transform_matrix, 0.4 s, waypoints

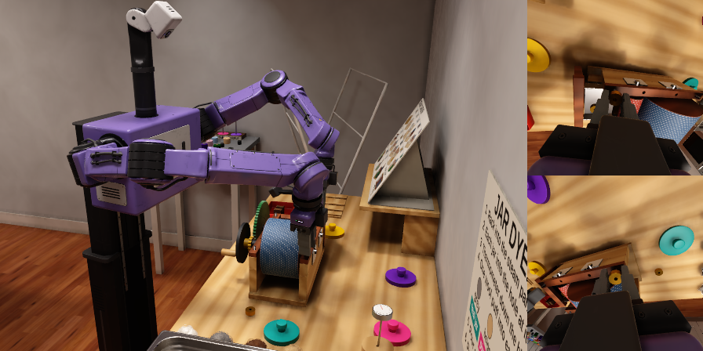R 598 -99 162, -5 21 -98, 1 -98 -21, 23. L 546 128 162, 4 -21 -98, 18 -96 21, 24. Base. Camera 960 -1078 695, -42 85 -32, 90 44 0
right matrix: 0.999 0.009 -0.047 0.598 0.018 -0.978 0.206 -0.099 -0.044 -0.206 -0.978 0.162; gripper: 0.023
left matrix: 0.983 0.181 0.039 0.546 0.185 -0.961 -0.206 0.128 0.000 0.209 -0.978 0.162; gripper: 0.024
base: 0.000 0.000 0.000

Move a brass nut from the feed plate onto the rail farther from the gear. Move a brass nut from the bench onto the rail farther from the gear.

right matrix: 0.999 0.009 -0.044 0.598 0.018 -0.979 0.201 -0.096 -0.041 -0.202 -0.979 0.155; gripper: 0.000
left matrix: 0.984 0.172 0.037 0.547 0.176 -0.962 -0.206 0.126 0.000 0.209 -0.978 0.156; gripper: 0.000
